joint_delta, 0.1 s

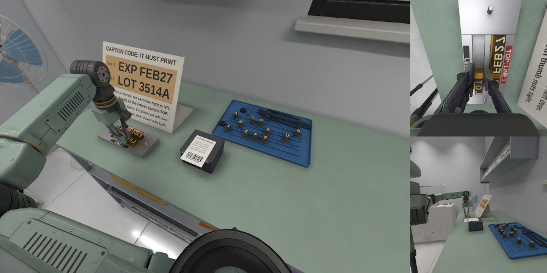R joints -102 100 85 87 81 96 110, 526 472 868, 0 0 -100, 99 -10 0, 17. Torso joints 589. Base. Head 21 46. Camera 231 28 1319, 64 24 -73, 35 -94 0

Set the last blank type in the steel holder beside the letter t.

R501499500501500498498494 B500500500
